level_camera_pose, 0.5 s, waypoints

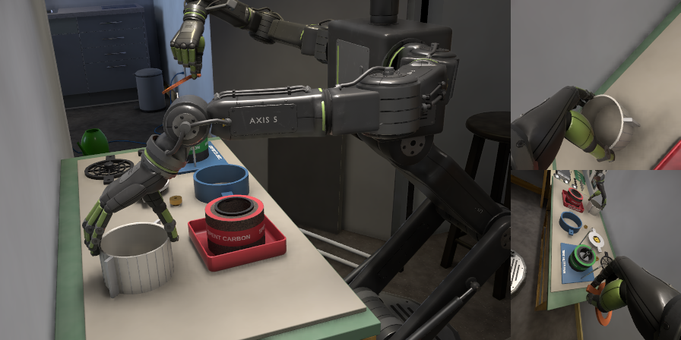R -176 290 1415, 0 100 1, -29 1 -96, 5, tips 15 31 125, 17 56 127, 7 45 63, -10 43 56, -22 42 51. L -212 411 734, 0 100 0, 100 0 8, 96, tips 15 15 121, 21 -108 123, 4 -107 125, -12 -102 121, -28 -101 104. Base. Camera 486, -2 38 93, 100 4 0
R456572604500600501471501404005t500500500i500500500m500500500r500500500l500500500 L447603434500600500600500508096t500500500i500500500m500500500r500500500l500500500 B500500500

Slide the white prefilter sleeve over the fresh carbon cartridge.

R456572604500600501471501404000t501515496i502484494m500500501 L447596433499600500600501508092t500486503i499511504m500507501r500503501
